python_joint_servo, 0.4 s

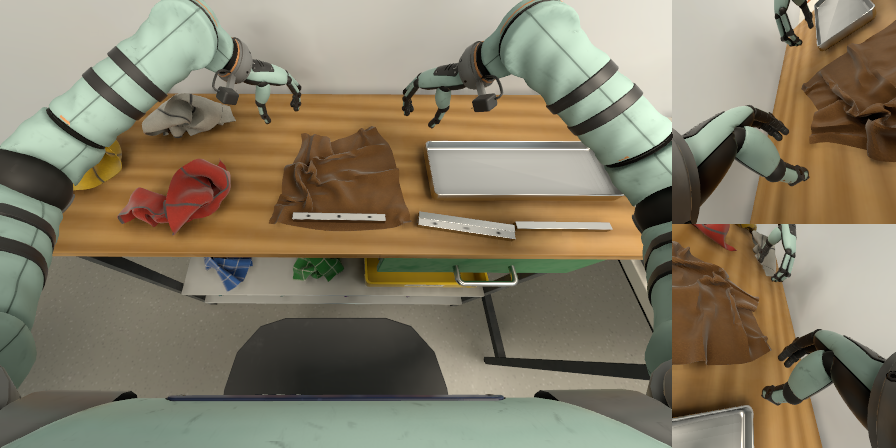R joints 58 54 -33 98 99 -83 18, 562 -168 941, 1 2 -100, 63 77 2, 40, tips 13 13 105, 18 66 105, 3 66 105. L joints 66 46 -42 90 98 -78 14, 584 110 932, 1 -2 -100, -57 82 -3, 51, tips 13 -7 105, 18 -70 105, 4 -71 105. Torso joints 214. Base. Head 0 55. Camera 147 0 1314, 43 0 -90, 0 -100 0
right.servo_j([1.013, 0.934, -0.581, 1.716, 1.728, -1.441, 0.314])
right.gripper.move(0.040)
right.move_thumb(0.013, 0.013, 0.105)
right.move_index(0.018, 0.066, 0.105)
right.move_middle(0.003, 0.066, 0.105)
left.servo_j([1.152, 0.810, -0.727, 1.565, 1.708, -1.367, 0.249])
left.gripper.move(0.051)
left.move_thumb(0.013, -0.007, 0.105)
left.move_index(0.018, -0.070, 0.105)
left.move_middle(0.004, -0.071, 0.105)
torso.move(0.214)
base.move(0.000, 0.000, 0.000)
head.move(-0.002, 0.960)

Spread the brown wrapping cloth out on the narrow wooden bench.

right.servo_j([1.069, 0.761, -0.627, 1.526, 1.762, -1.448, 0.058])
right.gripper.move(0.037)
right.move_thumb(0.013, 0.014, 0.105)
right.move_index(0.018, 0.063, 0.105)
right.move_middle(0.003, 0.064, 0.105)
left.servo_j([1.151, 0.712, -0.743, 1.477, 1.748, -1.364, 0.059])
left.gripper.move(0.043)
left.move_thumb(0.013, -0.013, 0.105)
left.move_index(0.018, -0.065, 0.105)
left.move_middle(0.004, -0.068, 0.105)
head.move(-0.004, 0.960)
